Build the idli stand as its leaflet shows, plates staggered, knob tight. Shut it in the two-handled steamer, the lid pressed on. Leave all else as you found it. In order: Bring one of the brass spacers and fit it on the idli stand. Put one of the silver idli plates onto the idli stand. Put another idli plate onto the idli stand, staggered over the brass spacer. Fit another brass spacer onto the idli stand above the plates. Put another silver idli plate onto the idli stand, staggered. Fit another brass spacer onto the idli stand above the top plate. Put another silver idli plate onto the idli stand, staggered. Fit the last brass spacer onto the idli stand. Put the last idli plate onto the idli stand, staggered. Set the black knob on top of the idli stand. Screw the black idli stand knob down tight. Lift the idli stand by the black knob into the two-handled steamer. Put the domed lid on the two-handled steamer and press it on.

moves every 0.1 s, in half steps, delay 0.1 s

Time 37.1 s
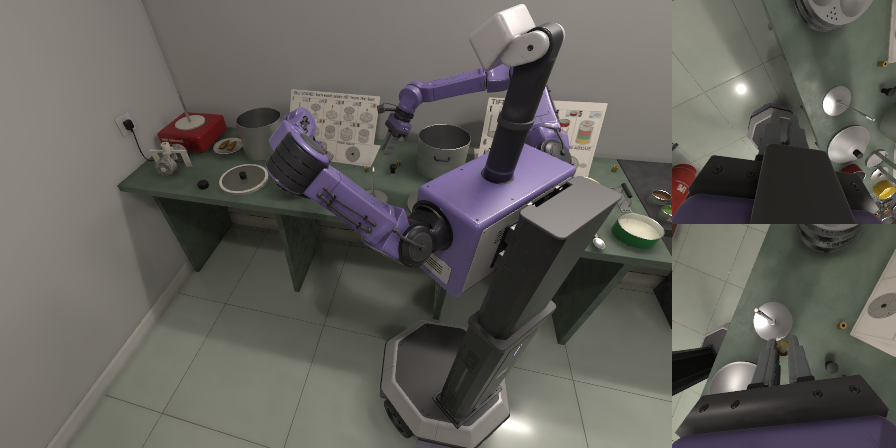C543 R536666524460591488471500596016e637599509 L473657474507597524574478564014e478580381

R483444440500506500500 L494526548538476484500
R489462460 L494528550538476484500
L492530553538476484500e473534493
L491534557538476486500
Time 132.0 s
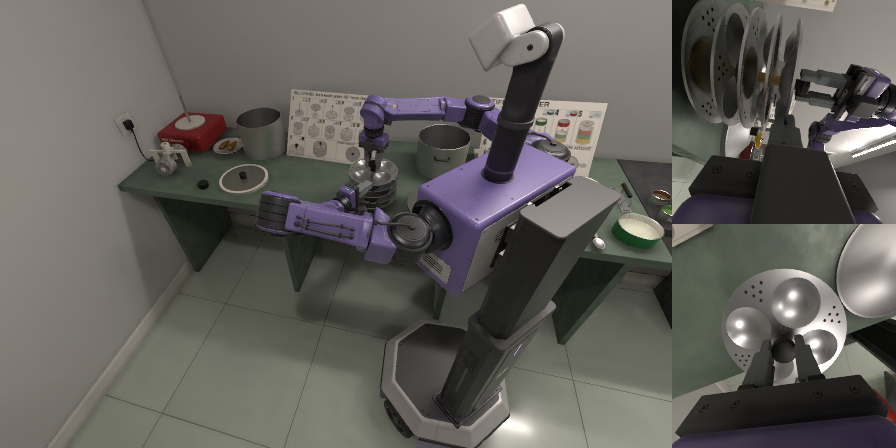C543 R525674512500600500588500452030e608626512 L519679493567500575500400500003e460622394

R502502500500632500500
R502502500500632500500
R502502500500632500500
R502502500500632500500e496534498
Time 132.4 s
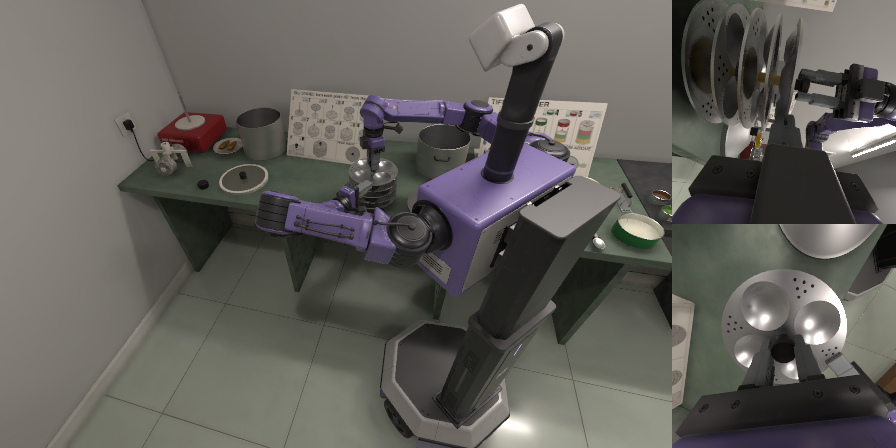C543 R525674512500600500519500402030e608630512 L519679493567500575500400500003e460622394

R502500500500624500500
R502500500500588500500
hold
hold
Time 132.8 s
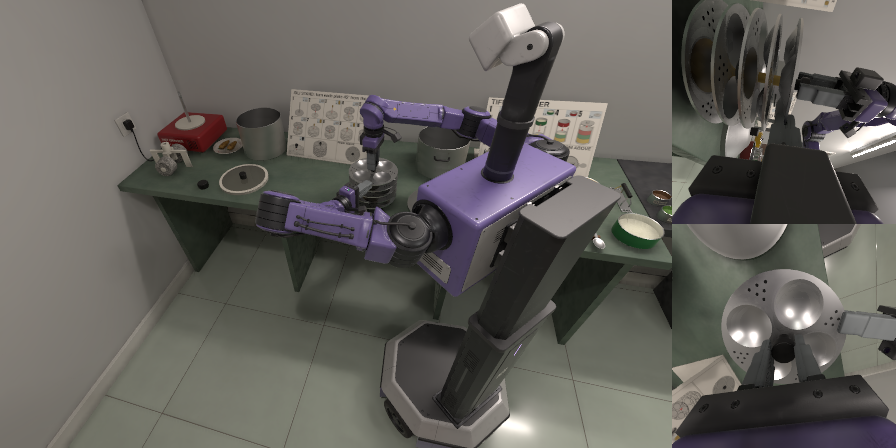C543 R525674512500600500458500409030e607635511 L519679493567500575500400500003e460622394

R502500500500504500500
hold
hold
R502500500500500500514
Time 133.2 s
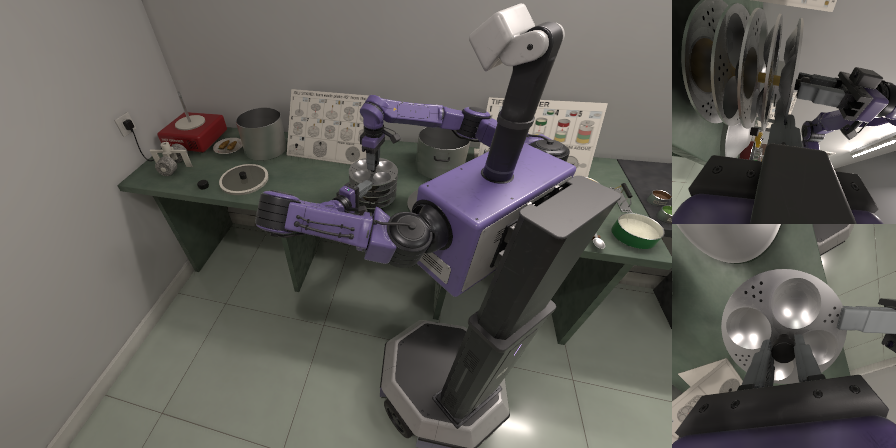C543 R525674512500600500452500412030e607635511 L519679493567500575500400500003e460622394

hold
hold
hold
R500498498500492500500
R500498498500454500500
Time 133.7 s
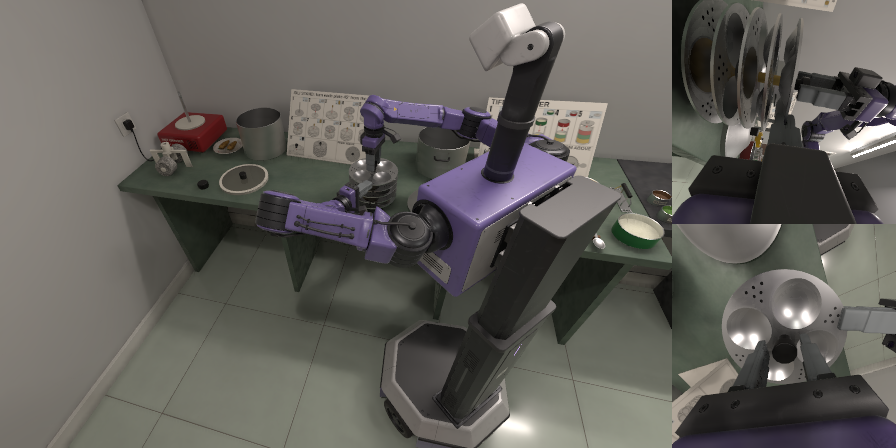C543 R525674512500600500452500412044e607635511 L520679493567500575500400500003e460622394

R500500498500412500500
R500500500500380500500
R500498500500368500500
R500498500500364500500
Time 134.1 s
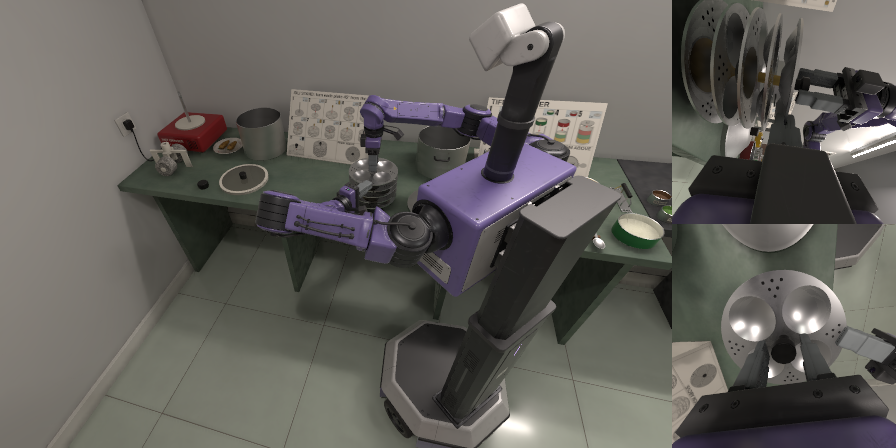C543 R525674512500600500491500400044e608633511 L519679493567500575500400500003e460622394

R500500500500364500500
R500500500500364500500
R500500500500364500500
R500498500500364502500
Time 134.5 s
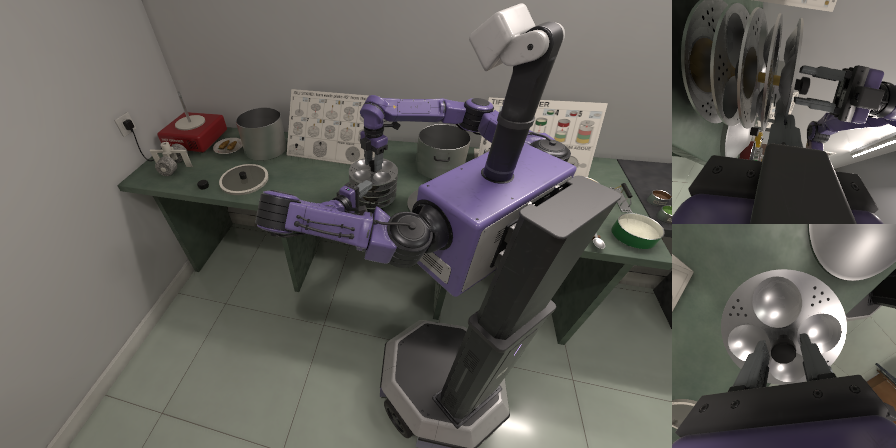C543 R525675512501600500565500424044e608628512 L519679493567500575500400500003e460622394

R500498500500364502500
R500500500500364500500
R500500500500366500500
R500500498500366500500
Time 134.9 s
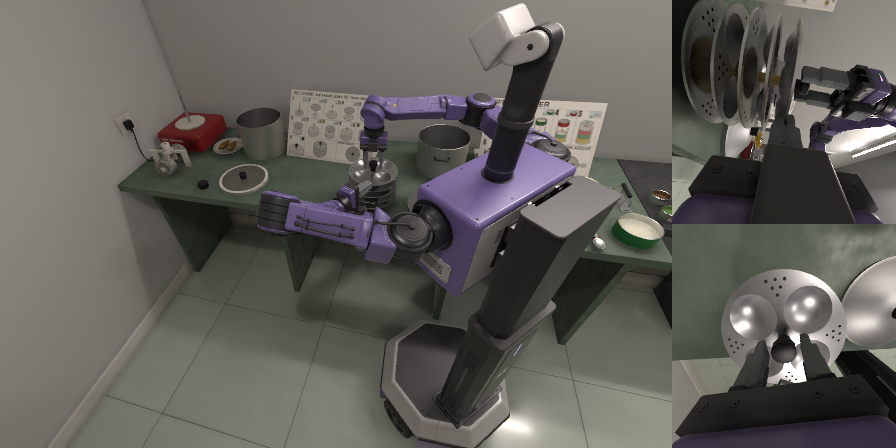C543 R525674512500600500600500495044e609624512 L519679493567500575500400500003e460622394

R500498498500364500500e502486498
R502500500500364500500
R500498500500364500500
R500498500500364500500
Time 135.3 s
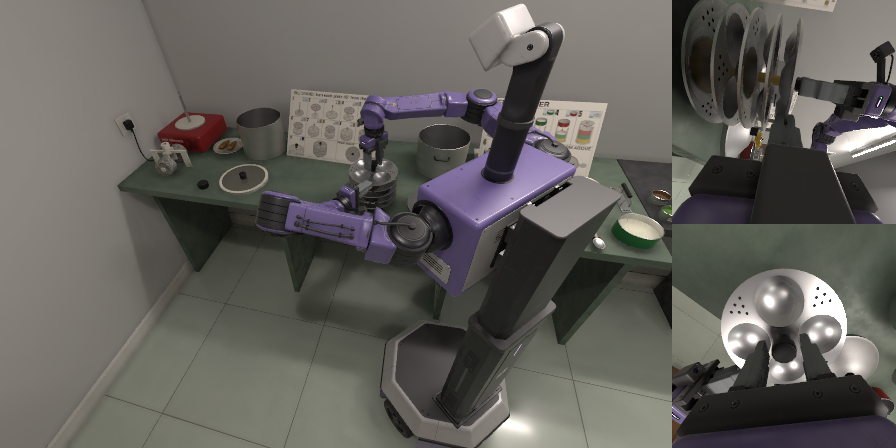C543 R525674512500600500573500569044e609621511 L519679493567500575500400500003e460622394

R500500500500364500500
R500500500500364500500
R500500500500364500500
R500500500500364500500
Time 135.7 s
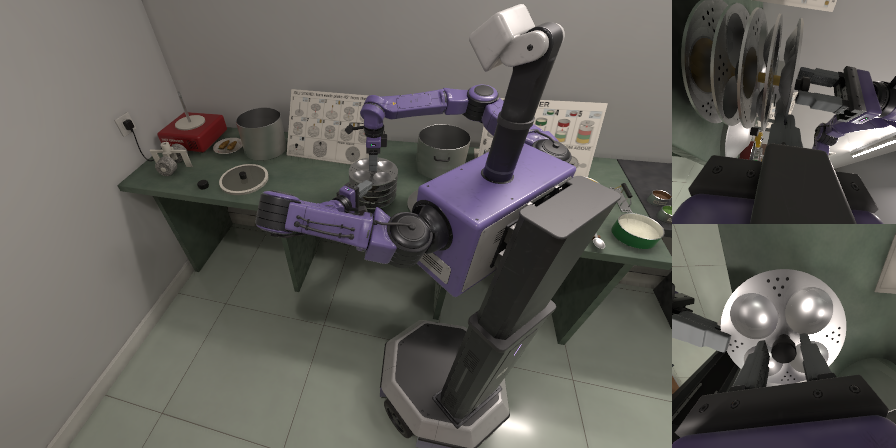C543 R525674512500600500501500600044e609618511 L519679493567500575500400500003e460622394

R500498500500364500500
R500500498500364500500
R500498500500364500500
R500500500500364500500
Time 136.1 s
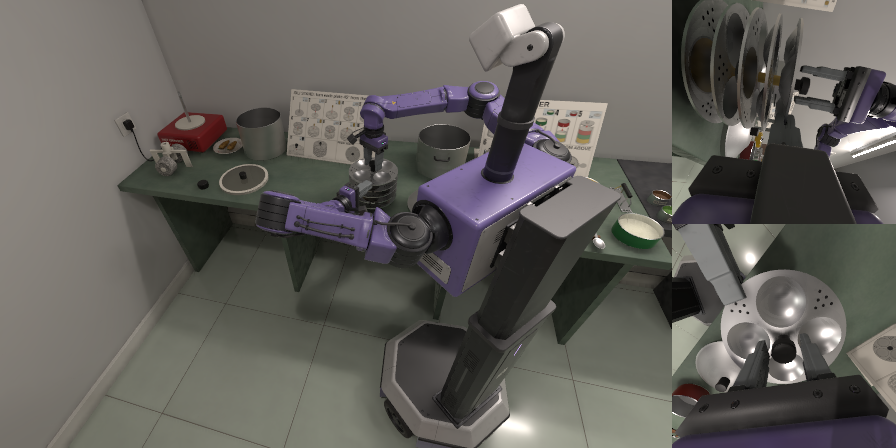C543 R525674512500600500428500570044e608615510 L519679493567500575500400500003e460622394

R500500500500364500500
R502500500500366500500e500496500
R502498500500368500500
R500498500500388500500
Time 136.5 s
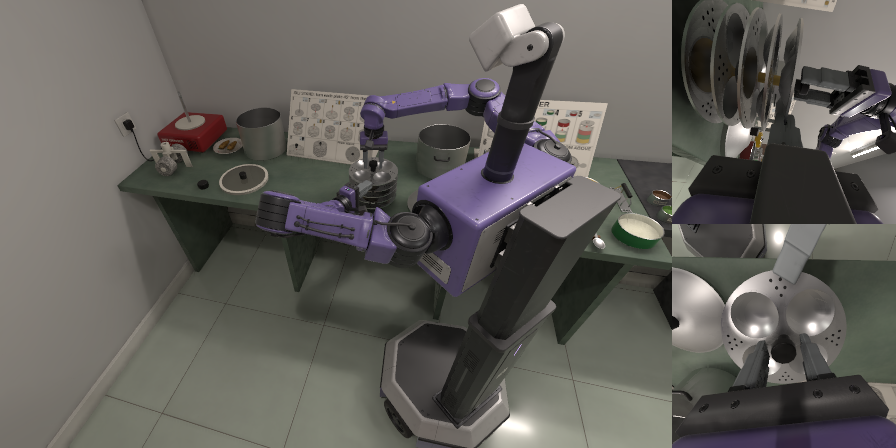C543 R525674512500600500400500507044e608613509 L519679493567500575500400500003e460622394

R500500500500412500500
R500500498500446500500
R500500500500474500460
R500502500500492500460
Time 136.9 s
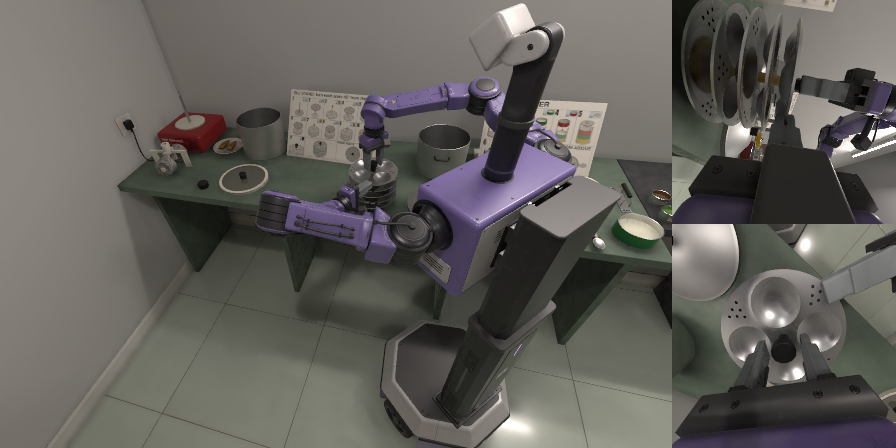C543 R525674512500600500418500443044e609612509 L519679493567500575500400500003e460622394

R500502500500506500460
R500504500500544500490
R500504500500588500490
R500504500500620500490
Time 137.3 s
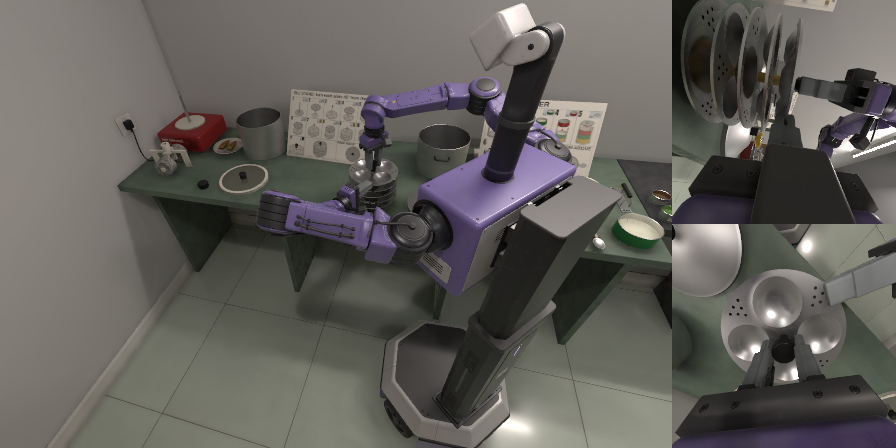C543 R525674512500600500416500445030e609612509 L520679493567500575500400500003e460622394

R500504500500632500500
R500504500498634500500
R500504500498636500500
R500504500498636500500
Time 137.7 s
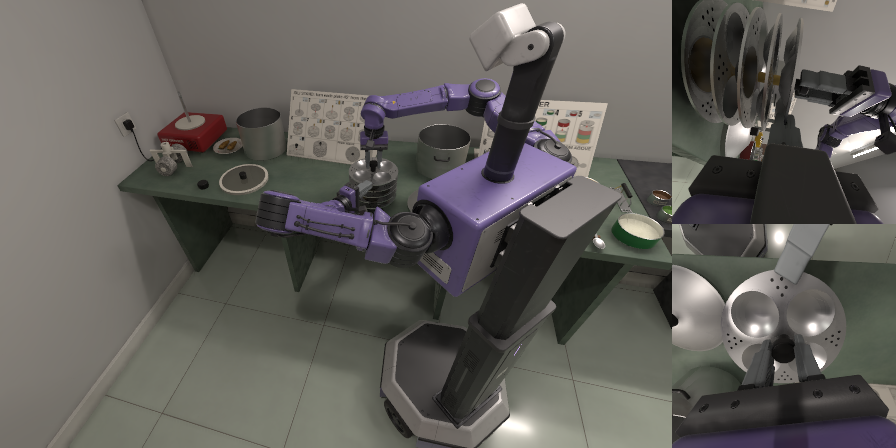C543 R525674512500600501401500514030e609613510 L520679493567500575500400500003e460622394

R500504500500636500500e502520504
R500502500500636500500
R500502500500636500500
R500502500500636500500
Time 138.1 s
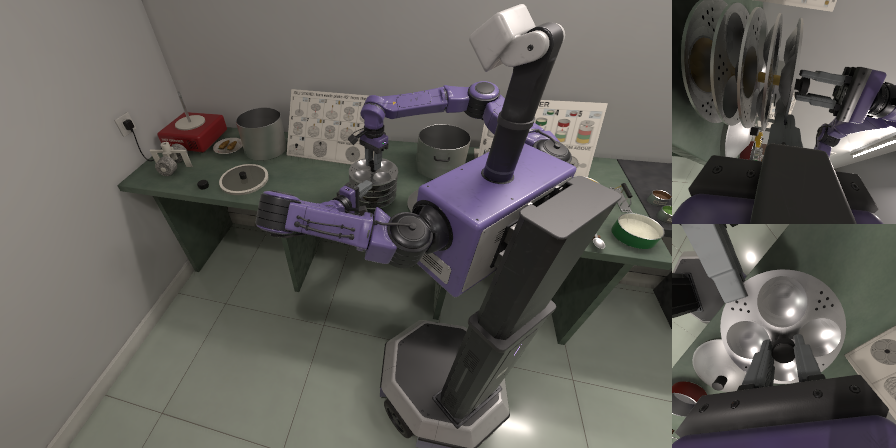C543 R525674512500600500441500581030e609616510 L519679493567500575500400500003e460622394

R500502500500634500500
R500502500500634500500
R500502500500634502500
R500502500500634502500
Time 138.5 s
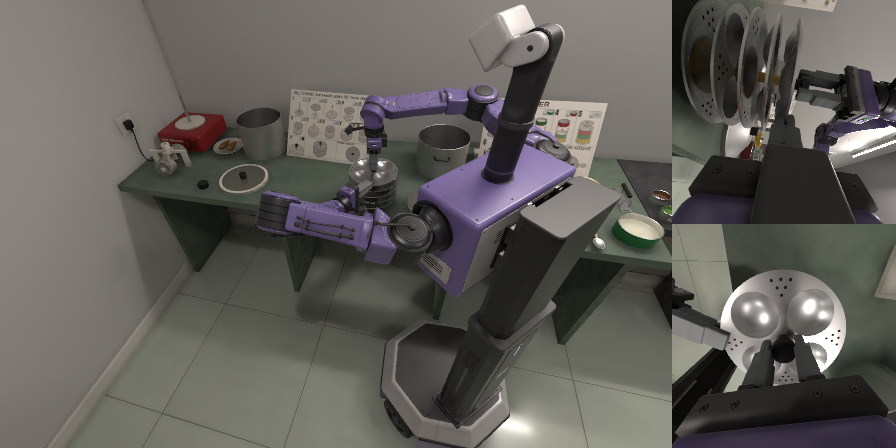C543 R525674512500600500516499599030e609618511 L519679493567500575500400500003e460622394

R500502500500634502500
R500502500500634500500e498528504
R500502500498634500500
R500502500500636502500
